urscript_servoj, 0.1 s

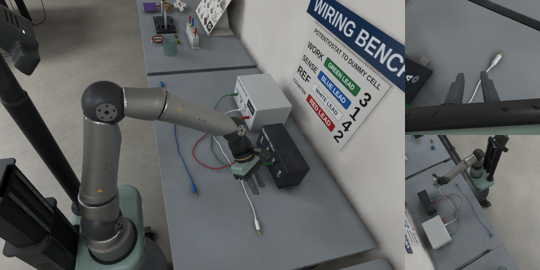R joints -66 18 -59 112 -27 45 81, 536 2 98, 36 -50 -79, -81 -59 0, 27. Torso joints 365. Base. Camera 222 -343 796, 19 64 -74, 97 -22 7
servoj([-1.1474, 0.3084, -1.0365, 1.9468, -0.4634, 0.7783, 1.4107])
rq_move(192)
set_torso([0.365])
set_base([0.000, 0.000, 0.0000])

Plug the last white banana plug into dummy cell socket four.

servoj([-1.1170, 0.3878, -1.0732, 1.9400, -0.4026, 0.8372, 1.5235])
